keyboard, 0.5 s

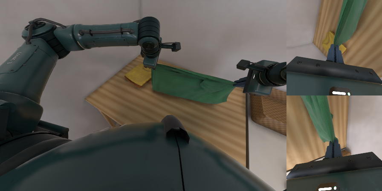R 423 307 301, 19 81 55, 27 -58 77, 4. L 57 278 414, 20 81 55, -26 59 -77, 3. Base. Head 14 53. Camera 1276, 0 79 61, 100 0 0

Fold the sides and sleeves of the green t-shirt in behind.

R> a15 f40 s42 k6 j2 x4 L> a17 f47 s52 k6 j2 x2
